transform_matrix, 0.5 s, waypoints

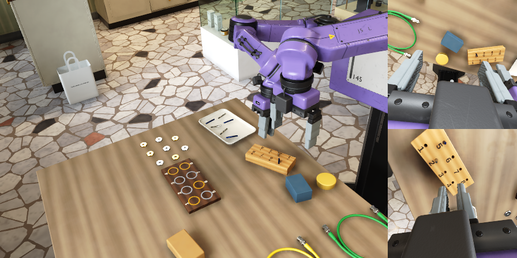R 485 -105 98, 17 1 -99, 98 -7 16, 18. L 568 69 236, 0 0 -100, 0 -100 0, 94. Camera 1116 541 778, -41 -70 -59, -81 57 -10
right matrix: 0.064 0.984 0.166 0.485 0.998 -0.067 0.011 -0.105 0.021 0.165 -0.986 0.098; gripper: 0.018
left matrix: 1.000 0.000 0.000 0.568 0.000 -1.000 0.001 0.069 0.000 -0.001 -1.000 0.236; gripper: 0.094

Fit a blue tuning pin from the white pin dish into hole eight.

right matrix: -0.301 0.860 0.412 0.486 0.840 0.444 -0.312 -0.160 -0.451 0.253 -0.856 0.086; gripper: 0.020
left matrix: 1.000 0.000 0.000 0.567 0.000 -1.000 0.000 0.068 0.000 0.000 -1.000 0.236
